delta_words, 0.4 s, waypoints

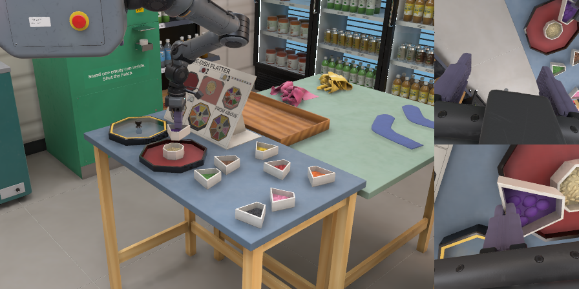R -150 738 1755, 0 100 1, -12 1 -99, 2. L -372 386 1636, 0 100 0, 100 0 10, 94. Base. Camera 1674, 0 42 91, 100 0 0

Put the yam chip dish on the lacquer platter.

R down 8 near 2 tipaway 0 close 2 L right 0 B500500500
